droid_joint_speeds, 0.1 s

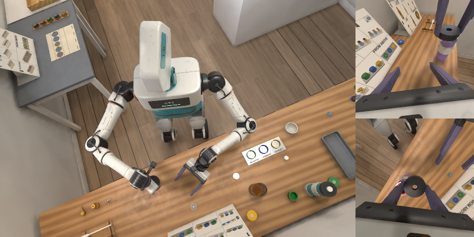R joints 90 28 -78 84 -91 102 -79, 513 -138 224, 0 0 -100, 70 71 0, 70. L joints 44 33 -47 112 -130 64 12, 539 26 165, 50 -57 -65, -72 -69 4, 104. Torso joints 369. Base. Camera 584 133 1389, -34 -9 -94, 6 99 -12

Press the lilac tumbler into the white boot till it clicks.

[-0.02, 0.36, 0.02, -0.19, -0.04, 0.00, -0.97, 0.53, -0.21, -0.28, -0.26, -0.25, -0.02, -0.60, -0.52, 0.19, 0.000, 0.000, 0.000, 0.00]
